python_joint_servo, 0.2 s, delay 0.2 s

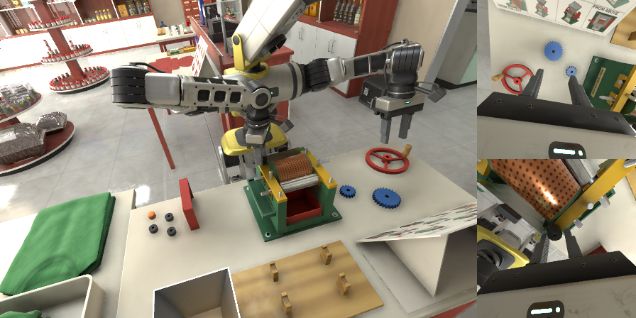R joints 124 25 -104 130 -64 72 37, 261 -54 198, -1 0 -100, 87 -49 -1, 31. L joints 129 83 -107 128 -82 96 48, 343 327 233, 21 1 -98, 4 -100 0, 50. Torso joints 379. Base. Camera 810 -192 661, -77 10 -63, 21 97 -11
right.servo_j([2.168, 0.438, -1.807, 2.276, -1.115, 1.264, 0.637])
right.gripper.move(0.031)
left.servo_j([2.252, 1.448, -1.874, 2.240, -1.427, 1.673, 0.829])
left.gripper.move(0.050)
torso.move(0.379)
base.move(0.000, 0.000, 0.000)

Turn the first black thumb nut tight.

right.servo_j([2.175, 0.372, -1.809, 2.234, -1.111, 1.243, 0.657])
right.gripper.move(0.029)
left.servo_j([2.251, 1.449, -1.875, 2.243, -1.429, 1.672, 0.831])
torso.move(0.380)
